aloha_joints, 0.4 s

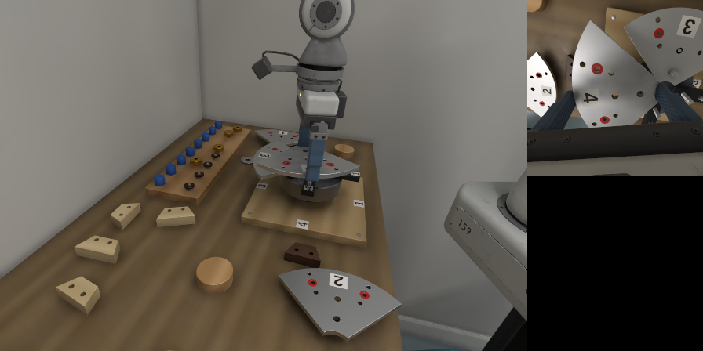R joints 18 16 125 0 39 -14, 444 -127 150, -1 0 -100, -8 -100 0, 105. Torso joints 554. Base. Camera 575 338 388, -10 -86 -51, -99 9 6
[0.318, 0.276, 2.190, -0.001, 0.685, -0.237, 0.95, 0.554, 0.000, 0.000, 0.000]

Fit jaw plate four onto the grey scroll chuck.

[0.355, 0.277, 2.227, 0.004, 0.644, -0.038, 0.86, 0.554, 0.000, 0.000, 0.000]
